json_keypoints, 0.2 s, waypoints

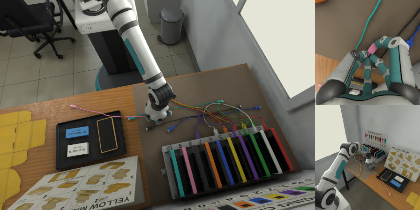R 680 206 843, -1 -12 -99, 90 -44 4, 9, tips 0 -10 148, 41 -14 145, 9 12 147, -8 11 149, -12 -4 149. Base. Camera 937 183 1599, -38 6 -92, 20 98 -2
{"arm": {"points": [681.5, 219.9, 962.1, 666.6, 212.5, 842.3, 692.9, 199.4, 843.5], "thumb": [0.0, -9.5, 147.9], "index": [41.4, -14.0, 145.1], "middle": [8.9, 11.8, 147.3], "ring": [-7.8, 11.3, 148.7], "little": [-12.0, -3.8, 149.0]}, "base": [0.0, 0.0, 0.000]}

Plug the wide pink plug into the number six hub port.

{"arm": {"points": [681.0, 220.6, 955.5, 669.5, 209.1, 836.2, 687.4, 200.3, 837.0], "thumb": [0.0, -8.5, 145.9], "index": [43.3, -13.9, 146.9], "middle": [4.9, 6.8, 146.3], "ring": [-1.8, 2.3, 148.7], "little": [-2.7, -1.1, 148.5]}, "base": [0.0, -0.2, 0.000]}
